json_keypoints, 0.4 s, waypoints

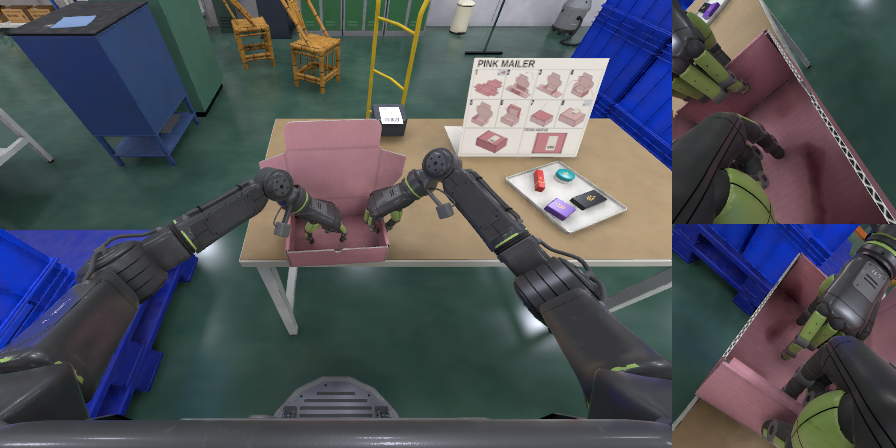R 505 -111 845, 0 4 -100, -9 99 4, 4, tips 17 31 124, 17 49 121, 6 50 66, -10 43 56, -22 42 51. L 494 25 817, 1 0 -100, -6 100 0, 44, tips 14 -7 124, 15 -89 125, 6 -44 72, -10 -41 65, -21 -39 58. Base. Head 0 52. Camera 96 0 1394, 61 0 -79, 0 -100 0
{"right": {"points": [504.9, -116.3, 965.0, 506.1, -122.8, 844.6, 504.0, -99.0, 845.7], "thumb": [16.6, 30.7, 123.7], "index": [17.5, 48.9, 121.4], "middle": [5.9, 50.3, 66.3], "ring": [-10.2, 43.3, 56.3], "little": [-22.3, 42.0, 51.0]}, "left": {"points": [492.8, 24.5, 936.8, 492.1, 56.7, 816.8, 496.3, -7.2, 816.7], "thumb": [13.9, -7.0, 124.3], "index": [15.1, -88.6, 124.8], "middle": [6.4, -43.5, 72.5], "ring": [-9.7, -40.6, 65.0], "little": [-21.3, -39.1, 58.2]}, "base": [0.0, 0.0, 0.000], "head": [-0.002, 0.908]}

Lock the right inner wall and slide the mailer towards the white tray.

{"right": {"points": [506.7, -118.1, 959.4, 506.6, -123.0, 839.1, 505.0, -103.1, 840.0], "thumb": [21.7, 68.4, 105.1], "index": [19.5, 37.8, 115.7], "middle": [5.9, 47.8, 66.3], "ring": [-10.3, 43.0, 56.5], "little": [-22.0, 42.1, 51.0]}, "left": {"points": [492.5, 25.2, 931.8, 491.4, 57.4, 811.8, 495.5, -6.6, 811.7], "thumb": [14.9, -6.2, 124.4], "index": [15.3, -87.2, 125.2], "middle": [6.4, -43.6, 71.9], "ring": [-9.8, -40.6, 64.8], "little": [-21.1, -39.1, 58.0]}, "base": [0.0, -0.1, 0.000], "head": [0.001, 0.907]}
